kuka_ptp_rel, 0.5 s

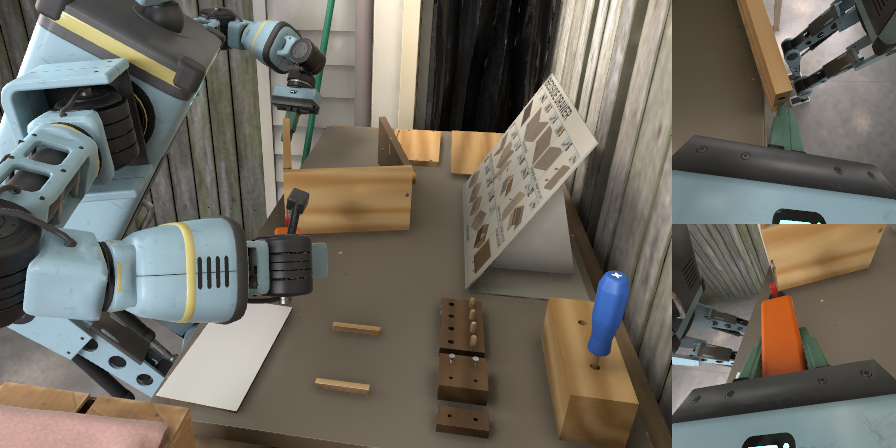R joints 125 96 -113 125 144 -56 90, 336 -281 93, 0 88 -48, 100 0 0, 42. L joints 139 82 -115 127 125 -74 99, 330 272 102, -28 -53 -80, -88 47 0, 0. Torso joints 345. Base. Camera 358 -1046 551, 6 88 -46, 100 -7 0

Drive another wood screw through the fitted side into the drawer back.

R: PTP_REL {A1 -0.31, A2 -0.21, A3 -0.21, A4 0.31, A5 -0.13, A6 0.69, A7 -0.13}
R: GRIP(31.9)
